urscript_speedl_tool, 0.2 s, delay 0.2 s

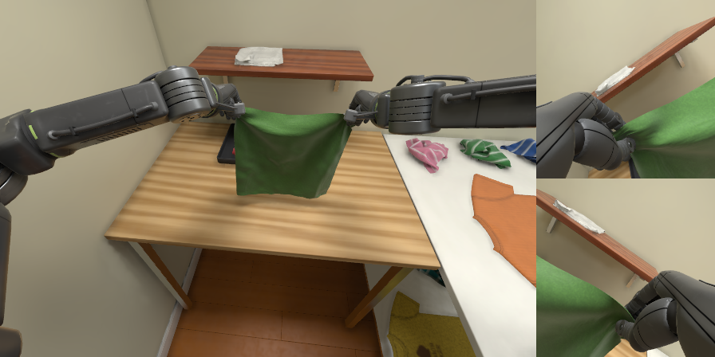R 189 282 469, -13 90 41, 10 -40 91, 0, tips 12 40 101, 14 48 105, 3 46 104, -10 42 103, -24 44 92. L -74 281 496, 21 91 37, -10 39 -92, 0, tips 14 -43 101, 19 -47 107, 3 -37 102, -10 -38 102, -23 -40 92. Base. Head 6 45. Camera 1471, 0 70 71, 100 0 0

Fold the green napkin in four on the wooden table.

speedl(in_tool([-0.008, -0.030, 0.007, 0.03, -0.01, 0.01]), a=5) # right
rq_move(255) # right
set_thumb([0.000, 0.000, 0.000]) # right
set_index([0.000, 0.000, 0.000]) # right
set_middle([0.000, 0.000, 0.000]) # right
set_ring([0.000, 0.000, 0.000]) # right
set_little([0.000, 0.000, 0.000]) # right
speedl(in_tool([-0.008, 0.027, 0.013, -0.03, 0.01, -0.01]), a=5) # left
rq_move(255) # left
set_thumb([0.000, 0.000, 0.000]) # left
set_index([0.000, 0.000, 0.000]) # left
set_middle([0.000, 0.000, 0.000]) # left
set_ring([0.000, 0.000, 0.000]) # left
set_little([0.000, 0.000, 0.000]) # left
set_base([0.000, 0.000, 0.00])
set_head([0.00, 0.00])
